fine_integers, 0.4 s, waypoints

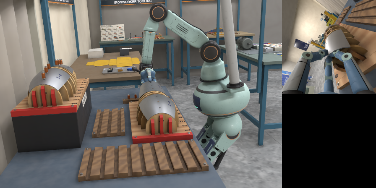R 350 161 133, 0 100 -10, 2 -10 -100, 0, tips 0 -11 145, 5 2 145, -5 1 144. Base. Camera 505 1695 517, -6 -96 -28, -100 8 -5
35029,16140,13267,-16697,-142,-95,0,0,-1050,14503,477,159,14474,-485,144,14446,0,0,0

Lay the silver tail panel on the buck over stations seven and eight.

35040,16295,11384,-17894,-48,-56,0,0,-796,14349,134,-20,14234,-130,-18,14206,-1,16,0
